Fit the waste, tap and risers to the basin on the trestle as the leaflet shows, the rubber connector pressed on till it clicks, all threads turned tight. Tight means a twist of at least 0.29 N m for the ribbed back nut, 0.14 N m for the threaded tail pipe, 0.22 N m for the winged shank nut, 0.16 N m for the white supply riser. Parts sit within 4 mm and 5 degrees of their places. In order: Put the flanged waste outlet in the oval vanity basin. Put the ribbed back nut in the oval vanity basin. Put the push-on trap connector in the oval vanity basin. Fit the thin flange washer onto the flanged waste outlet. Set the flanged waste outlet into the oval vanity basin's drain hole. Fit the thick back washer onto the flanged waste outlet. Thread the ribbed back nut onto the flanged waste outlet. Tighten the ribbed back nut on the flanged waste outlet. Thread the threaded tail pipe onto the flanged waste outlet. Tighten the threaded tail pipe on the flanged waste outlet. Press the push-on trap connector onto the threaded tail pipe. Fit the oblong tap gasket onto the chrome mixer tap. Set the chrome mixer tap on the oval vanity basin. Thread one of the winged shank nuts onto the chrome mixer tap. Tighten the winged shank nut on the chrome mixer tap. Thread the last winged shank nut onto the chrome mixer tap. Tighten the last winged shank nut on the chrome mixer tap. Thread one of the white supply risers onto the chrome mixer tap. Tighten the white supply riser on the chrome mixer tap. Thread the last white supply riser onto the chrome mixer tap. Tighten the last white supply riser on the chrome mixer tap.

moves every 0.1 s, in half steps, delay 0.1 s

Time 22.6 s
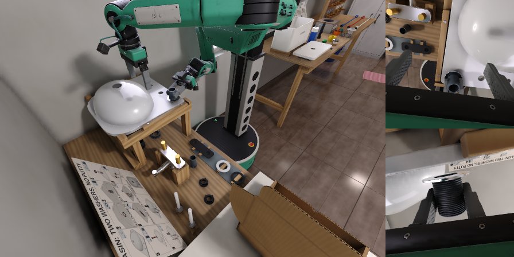C544 R468623429441527424579500439038e523647554 L448587399500600500435500576110e538525377

hold
R501506501
R501512501
R500514503
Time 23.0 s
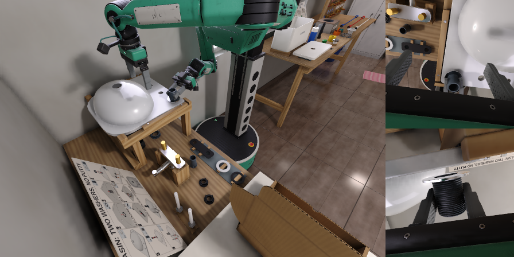C544 R468624429441527424579500439038e523647554 L448586399500600500435500576110e538525377

R500512503
hold
hold
R501500501500500500522
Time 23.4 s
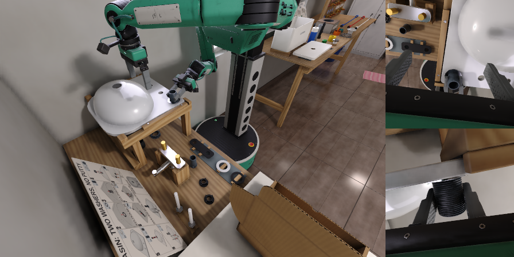C544 R468626429441527424579500439038e523647555 L448586399500600500435500576110e538525377

hold
hold
hold
R505498507
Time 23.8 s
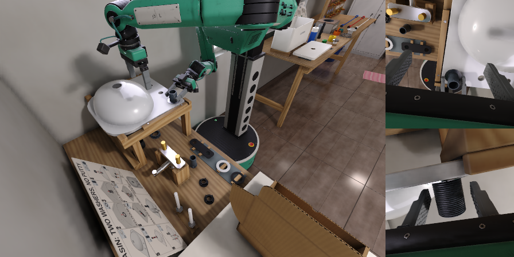C544 R468626429441527424579500439060e523647555 L448587399500600500435500576110e538525377

R524492533
R549486559500502500500
R568498571500508497500
R571520571500514494500
